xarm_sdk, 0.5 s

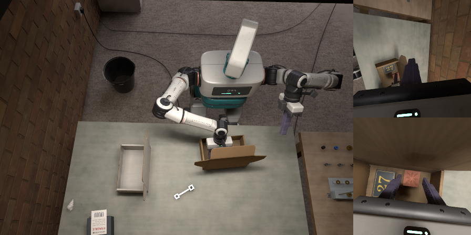R 476 -78 52, 37 2 -93, 6 -100 0, 67. L 432 180 371, 57 0 -82, 82 9 57, 0. Base. Camera 834 -317 1518, -39 1 -92, 2 100 1
right.set_servo_cartesian([475.9, -78.4, 52.3, -179.9, -21.9, 3.6])
right.set_gripper_position(446)
left.set_servo_cartesian([431.6, 179.8, 370.6, 145.4, 3.1, 94.2])
left.set_gripper_position(0)
base.move(0.0, 0.0, 0.0)

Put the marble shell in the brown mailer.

right.set_servo_cartesian([422.5, -134.7, 123.6, -174.7, -12.5, -20.2])
right.set_gripper_position(234)
left.set_servo_cartesian([431.5, 179.8, 370.7, 145.4, 3.1, 94.2])
base.move(-0.1, 0.0, 0.0)
